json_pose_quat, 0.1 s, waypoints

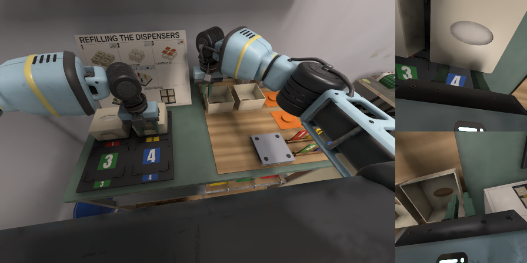R 651 -115 915, 1 0 -100, 1 100 0, 14. L 496 131 899, 1 0 -100, 0 -100 0, 47. Base. Head -8 55. Camera 184 -10 1303, 57 -8 -82, -14 -99 0
{"right": {"position": [0.651, -0.115, 0.915], "rotation": [0.004, 0.003, 1.000, -0.001], "gripper": 0.014}, "left": {"position": [0.496, 0.131, 0.899], "rotation": [0.000, 1.000, -0.002, 0.005], "gripper": 0.047}, "base": [0.000, 0.000, 0.000], "head": [-0.138, 0.959]}

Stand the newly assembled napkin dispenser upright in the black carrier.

{"right": {"position": [0.651, -0.115, 0.907], "rotation": [0.001, -0.002, 1.000, 0.003], "gripper": 0.000}, "left": {"position": [0.494, 0.131, 0.899], "rotation": [0.000, 1.000, -0.002, 0.008], "gripper": 0.062}, "base": [0.000, 0.000, -0.001], "head": [-0.134, 0.955]}
